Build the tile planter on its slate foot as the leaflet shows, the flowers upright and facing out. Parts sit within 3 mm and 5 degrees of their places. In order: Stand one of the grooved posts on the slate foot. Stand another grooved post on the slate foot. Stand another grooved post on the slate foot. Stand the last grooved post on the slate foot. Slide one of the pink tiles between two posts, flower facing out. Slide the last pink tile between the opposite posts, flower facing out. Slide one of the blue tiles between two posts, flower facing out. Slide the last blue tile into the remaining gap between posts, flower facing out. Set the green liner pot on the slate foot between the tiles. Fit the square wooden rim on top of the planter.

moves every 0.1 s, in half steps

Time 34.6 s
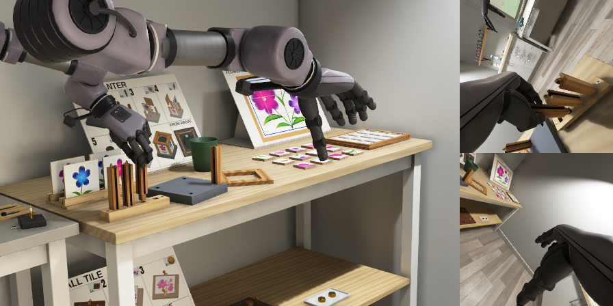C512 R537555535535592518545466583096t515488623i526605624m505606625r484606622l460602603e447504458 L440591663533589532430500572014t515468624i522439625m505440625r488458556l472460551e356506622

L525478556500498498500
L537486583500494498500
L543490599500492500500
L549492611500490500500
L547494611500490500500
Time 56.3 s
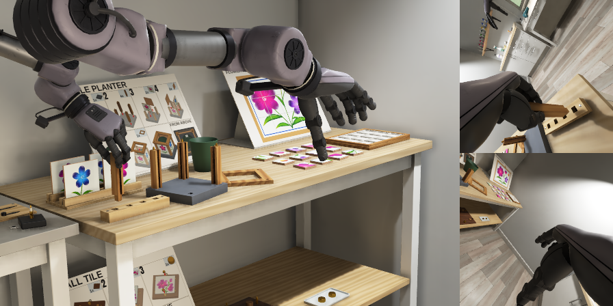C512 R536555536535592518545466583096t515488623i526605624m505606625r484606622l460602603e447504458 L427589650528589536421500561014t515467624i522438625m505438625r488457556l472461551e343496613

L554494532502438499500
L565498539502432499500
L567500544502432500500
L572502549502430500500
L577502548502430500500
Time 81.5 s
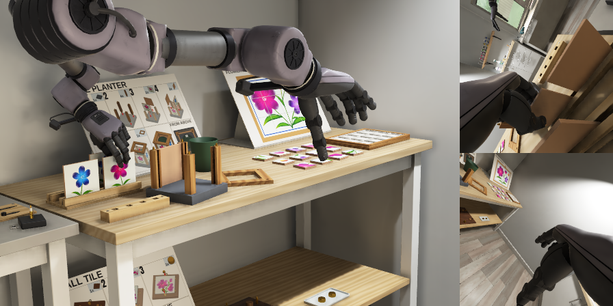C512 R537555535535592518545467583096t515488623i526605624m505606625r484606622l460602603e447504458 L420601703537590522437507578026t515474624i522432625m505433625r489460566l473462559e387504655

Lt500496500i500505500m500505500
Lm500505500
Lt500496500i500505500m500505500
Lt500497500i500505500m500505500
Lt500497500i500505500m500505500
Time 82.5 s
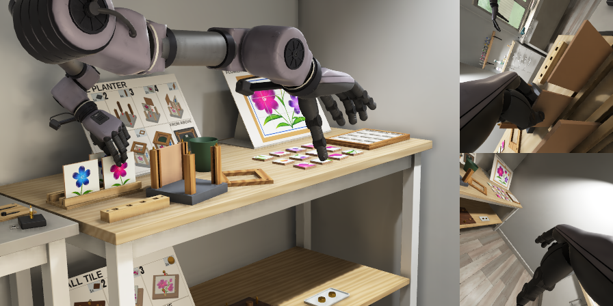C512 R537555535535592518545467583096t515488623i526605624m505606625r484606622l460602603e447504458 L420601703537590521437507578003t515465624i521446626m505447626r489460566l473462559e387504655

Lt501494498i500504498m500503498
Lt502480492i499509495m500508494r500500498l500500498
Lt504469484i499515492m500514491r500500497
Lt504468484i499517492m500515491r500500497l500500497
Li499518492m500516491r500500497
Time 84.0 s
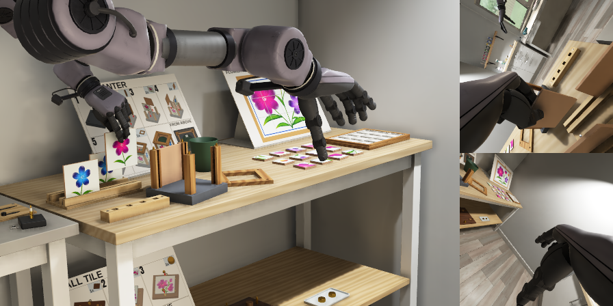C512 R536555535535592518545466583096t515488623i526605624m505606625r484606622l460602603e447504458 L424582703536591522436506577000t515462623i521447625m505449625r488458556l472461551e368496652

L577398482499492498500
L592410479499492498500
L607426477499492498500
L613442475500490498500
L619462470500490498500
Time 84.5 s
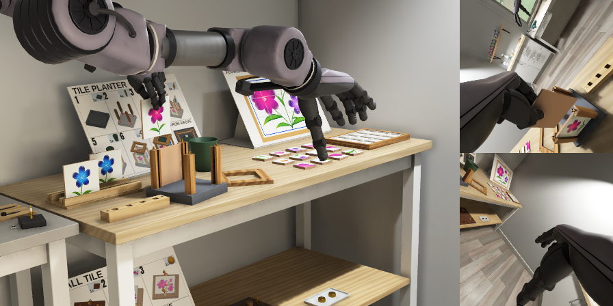C512 R537555535535592518546467583096t515488623i526605624m505606625r484606622l460602603e447504458 L450562697534591525430507571000t515462623i521447625m505449625r488458556l472461551e362490654

L621480468500490498500
L615500469500488498500
L602518472500490498500
L569526478500494500500
L541528485
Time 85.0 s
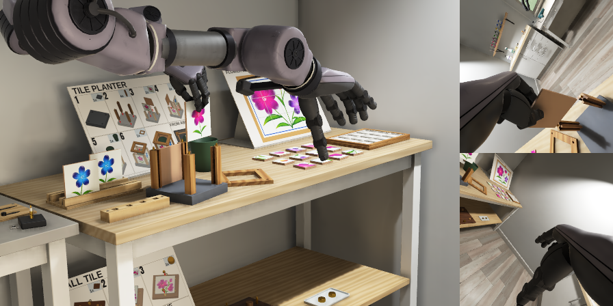C512 R537555535536592517546467583096t515488623i526605624m505606625r484606622l460602603e446504459 L475565691533591527425508566000t515462623i521447625m505449625r488458556l472461551e383512642

L516524496
L505522497
L500514500
L498508500
L500504502
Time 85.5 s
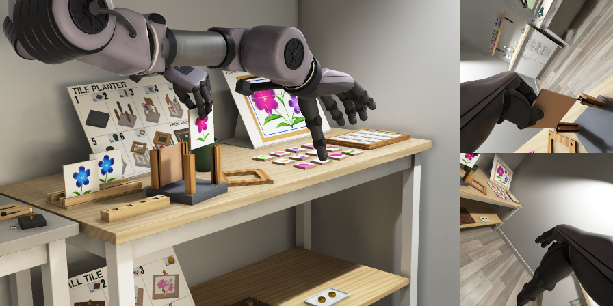C512 R537555535535592518545467583096t515488623i526605624m505606625r484606622l460602603e447504458 L476569690533590527425508566000t515462623i521447625m505449625r488458556l472461551e387515640

L500504502
hold
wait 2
L500500498
L500504498500504500500
L500506498500506502500
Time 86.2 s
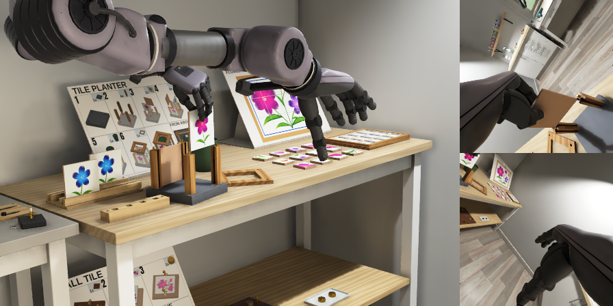C512 R537555535535592518545467583096t515488623i526605624m505606625r484606622l460602603e447504458 L476570690533591526426507567000t515462623i521447625m505449625r488458556l472461551e388515639

L500508500
L500510500500502500500
L498510500
L500508500
L500508500
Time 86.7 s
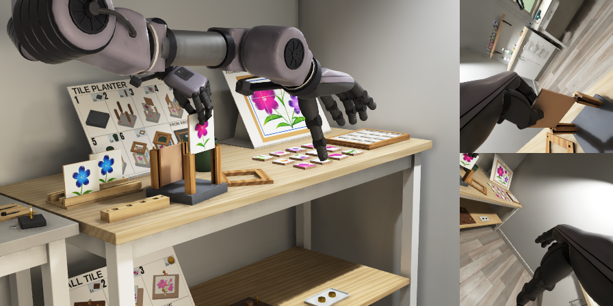C512 R537555535535592518545467583096t515488623i526605624m505606625r484606622l460602603e447504458 L476573690533591526427507568000t515462623i521447625m505449625r488458556l472461551e389515639

L500510500
L500508500
L500506500
hold
Li498519491m500515492r500499500l500499500
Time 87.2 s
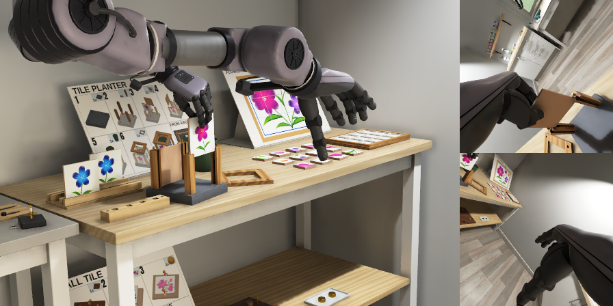C512 R537555535535592518545467583096t515488623i526605624m505606625r484606622l460602603e447504458 L476575690533591526427507568000t515462623i521447625m505449625r488458556l472461551e390516639

hold
hold
hold
L500514500
L500530500
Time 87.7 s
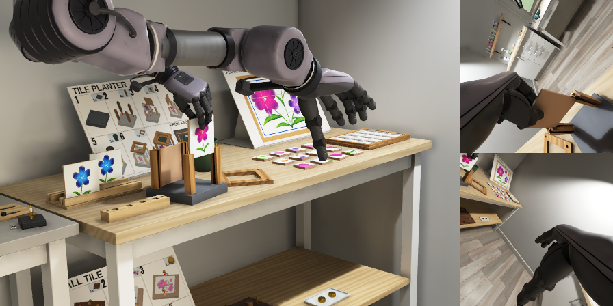C512 R537555535535592518545467583096t515488623i526605624m505606625r484606622l460602603e447504458 L476576690533591526427507568000t515462623i521448625m505449625r488457556l472460551e390516639

L500544500
L500550500
L500556500
L500556498
L500552500
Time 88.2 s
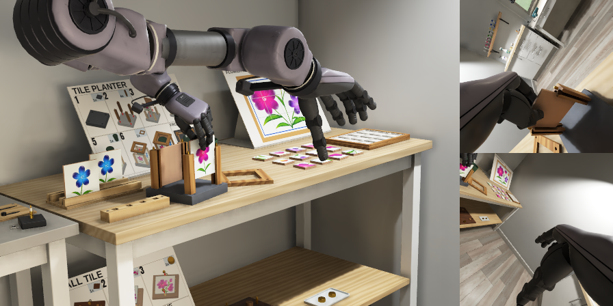C512 R537555535536592518545467583096t515488623i526605624m505606625r484606622l460602603e446504458 L476590690534591526427508568000t515462623i521448625m505449625r488457556l472460551e397518637

L500546500
L500532500
L500522500
L500510500
hold
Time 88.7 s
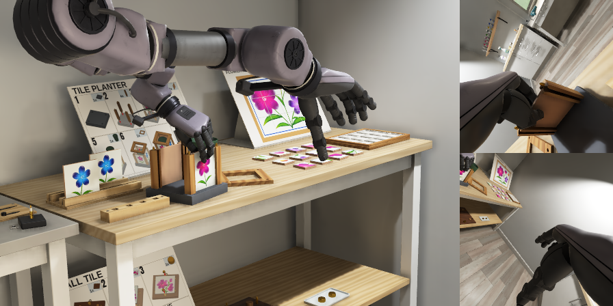C512 R537555535535592518545467583096t515488623i526605624m505606625r484606622l460602603e447504458 L476597690534591526427507568000t515462623i521448625m505449625r488457556l472460551e402518637

hold
Lt503476490i499514493m500511493
Lt501492497i500505498m500504498
Lt500501500i500499500m500499500
hold
Li500499500m500499500
Lt500500499m500499500
Lt500502500i500497500m500497500
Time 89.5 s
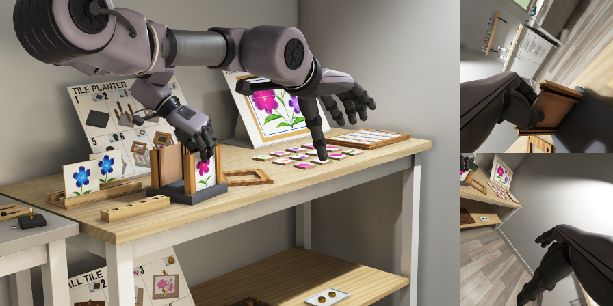C512 R537555535535592518545467583096t515488623i526605624m505606625r484606622l460602603e447504458 L476597690533591526427507568004t515465624i521445626m505446626r488457556l472460551e402518637

Lt500506500i501491499m500491499r500501503l500501502
Lt500509501i501489500m500489500r500502506l500501504
L500502500t500509501i501490500m500489500r500503507l500501504
Lt500505500m500494500r500502506l500501505
L500500500t500501500i500498500r500501504l500501504
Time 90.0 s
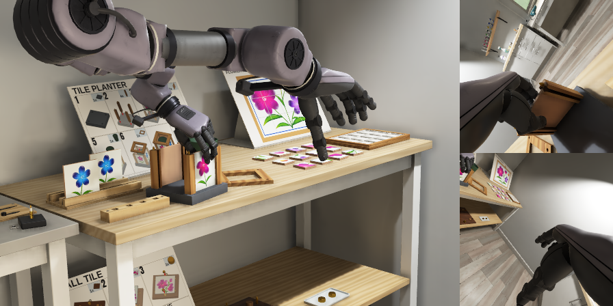C512 R537555535535592518545467583096t515488623i526605624m505606625r484606622l460602603e447504458 L476597690533591526427507568027t515475624i522433625m505433625r489460564l473461557e403518637

Lt500499500l500501504
hold
Lr500500501
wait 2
L500486500
L500472500
L500460500
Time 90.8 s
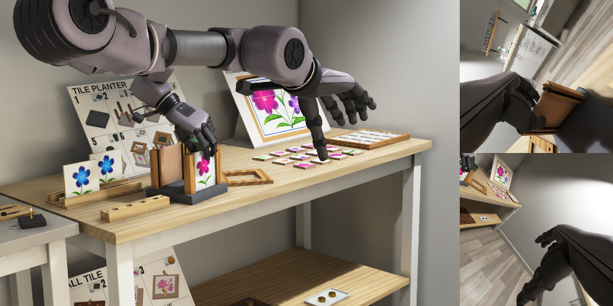C512 R537555535535592518545466583096t515488623i526605624m505606625r484606622l460602603e447504458 L476594690533591526427507568026t515474624i522432625m505433625r489460566l473462560e401518637

L500452500500498500500
L496454499500488500500
L490458498500476500500
L477464492500460500500
L463468491502444500500
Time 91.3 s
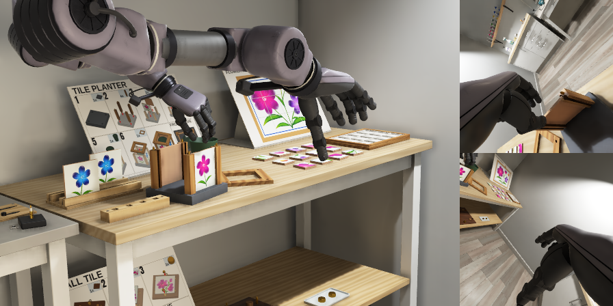C512 R537555535535592518545466583096t515488623i526605624m505606625r484606622l460602603e447504458 L474583690528591531417507555026t515474624i522432625m505433625r489460566l473462560e389518633

L451476488502434499500
L451484490502434499500
L447490491502432499500
L444496492502432499500
L442500492502432499500
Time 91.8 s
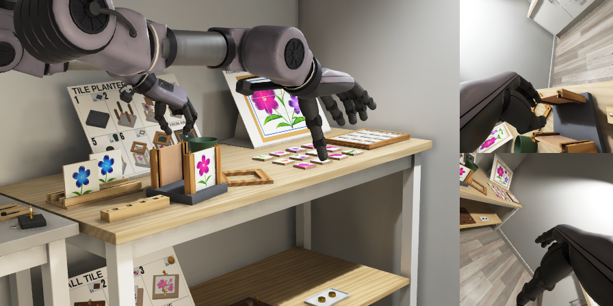C512 R537555535535592518545467583096t515488623i526605624m505606625r484606622l460602603e447504458 L459579687506591542400507499026t515474624i522432625m505433625r489460566l473462560e375519615

L442502492502434499500
L442506494502434500500
L442508494503436503500
L439510495503434503500
L435512496501430502500
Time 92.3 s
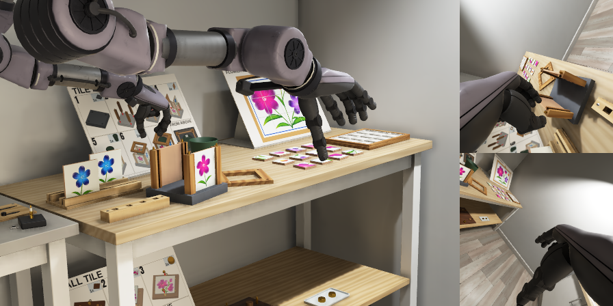C512 R537555535535592518545467583096t515488623i526605624m505606625r484606622l460602603e447504458 L443579685481590539418507444026t515474624i522432625m505433625r489460566l473462560e374520600

L435512498501430502500
L434512500501430502500
L435514498501430502500
L436514501501430502500
L434516500501430504500
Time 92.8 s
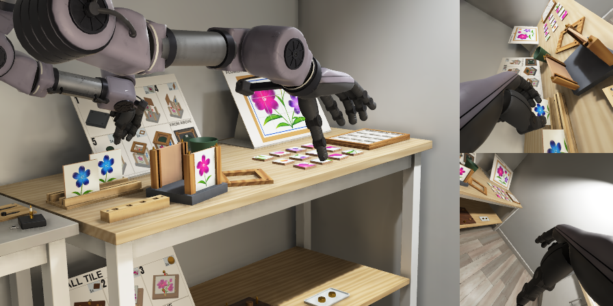C512 R537555535535592518545466583096t515488623i526605624m505606625r484606622l460602603e447504458 L425582684462590521466508406026t515474624i522432625m505433625r489460566l473462560e377522598

L434516500499432504500
L434518502499430504500
L435518503499430504500
L439520503499430504500
L442524502499432504500
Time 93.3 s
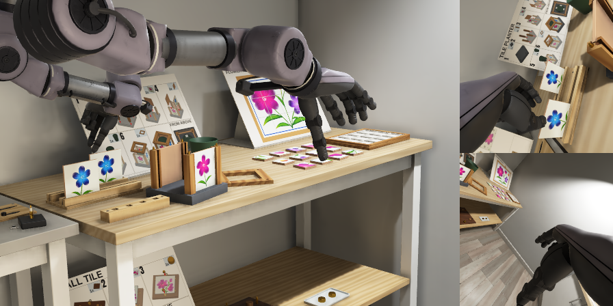C512 R537555535535592518545466583096t515488623i526605624m505606625r484606622l460602603e447504458 L408587684456590495527508404026t515474624i522432625m505433625r489460566l473462560e381523605

L451524504497438503500
L462526503497448503500
L479522503498464501500
L490524500498480501500
L496532499500492502500
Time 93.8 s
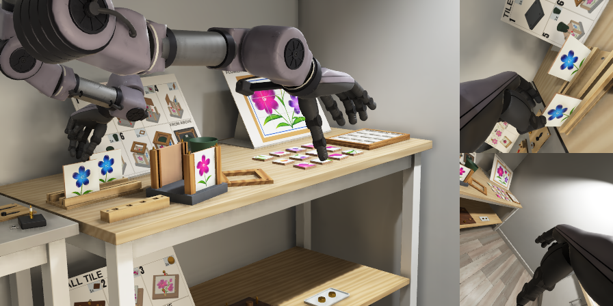C512 R537555535535592518545466583096t515488623i526605624m505606625r484606622l460602603e447504458 L401592684461589478561507421026t515474624i522432625m505433625r489460566l473462560e386523614

L500538500
L500534498
L500524500
L500514500
L500508500
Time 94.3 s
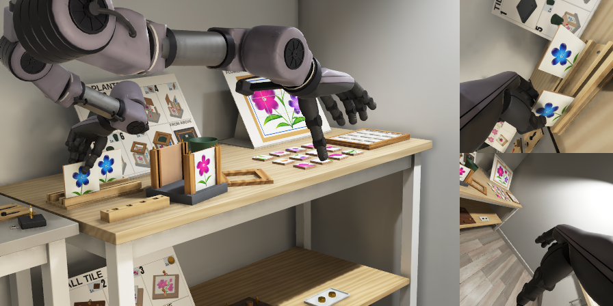C512 R537555535535592518545467583096t515488623i526605624m505606625r484606622l460602603e447504458 L400600683461589477562508422026t515474624i522432625m505433625r489460566l473462560e391524615

L500506500
hold
hold
hold
Lt500496500i500504500m500503500
Lt500495500i500505500m500504500
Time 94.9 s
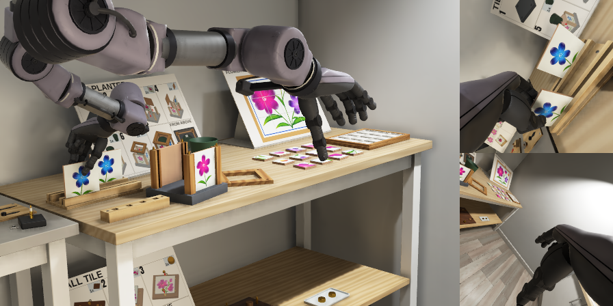C512 R537555535535592518545467583096t515488623i526605624m505606625r484606622l460602603e447504458 L400601684461589477562508422022t515472624i522435625m505434625r489460566l473462560e391524615

Lt500495500i500505500m500504500
Lt500496500i500505500m500505500
Lt500496500i500505500m500505500
Lt500496500i499505500m500505500
Lt500496500i499506500m500505500
